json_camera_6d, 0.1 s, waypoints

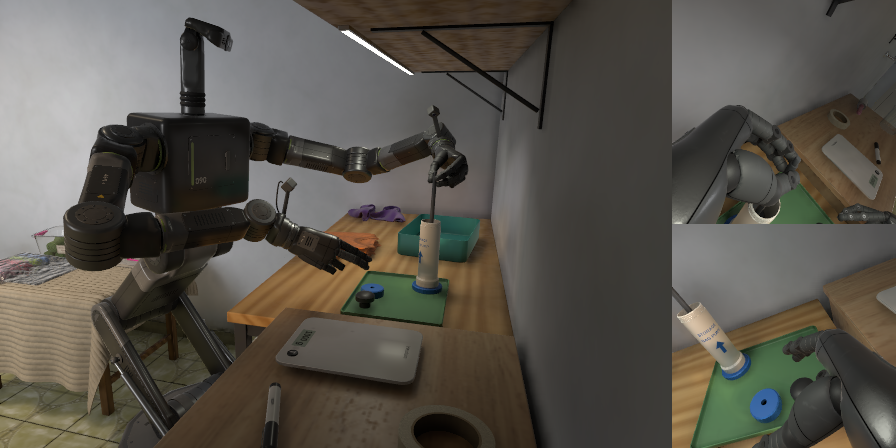R 21 74 1054, 54 40 74, 76 17 -63, 96, tips 15 -12 123, 24 106 124, 6 106 126, -10 40 66, -21 39 59. L 240 -107 1105, -60 62 -50, -73 -18 66, 4, tips 16 -36 125, 24 -56 125, 7 -56 126, -10 -43 56, -22 -42 51. Base. Camera 437, 1 -97 -24
{"right": {"position": [0.021, 0.074, 1.054], "rotation": [0.377, -0.902, 0.210, 0.755, 0.168, -0.634], "gripper": 0.096, "thumb": [0.015, -0.012, 0.123], "index": [0.024, 0.106, 0.124], "middle": [0.006, 0.106, 0.126], "ring": [-0.010, 0.040, 0.066], "little": [-0.021, 0.039, 0.059]}, "left": {"position": [0.240, -0.107, 1.105], "rotation": [-0.322, -0.763, -0.560, -0.729, -0.178, 0.661], "gripper": 0.004, "thumb": [0.016, -0.036, 0.125], "index": [0.024, -0.056, 0.125], "middle": [0.007, -0.056, 0.126], "ring": [-0.010, -0.043, 0.056], "little": [-0.022, -0.042, 0.051]}, "base": [0.000, 0.000, 0.000]}

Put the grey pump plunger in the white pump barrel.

{"right": {"position": [0.021, 0.074, 1.054], "rotation": [0.376, -0.903, 0.209, 0.755, 0.168, -0.634], "gripper": 0.096, "thumb": [0.015, -0.012, 0.123], "index": [0.023, 0.105, 0.124], "middle": [0.006, 0.106, 0.125], "ring": [-0.010, 0.041, 0.066], "little": [-0.021, 0.039, 0.059]}, "left": {"position": [0.238, -0.065, 1.112], "rotation": [-0.317, -0.784, -0.534, -0.720, -0.167, 0.673], "gripper": 0.001, "thumb": [0.018, -0.049, 0.120], "index": [0.022, -0.047, 0.122], "middle": [0.006, -0.052, 0.124], "ring": [-0.011, -0.043, 0.056], "little": [-0.022, -0.042, 0.051]}, "base": [0.000, 0.001, 0.000]}
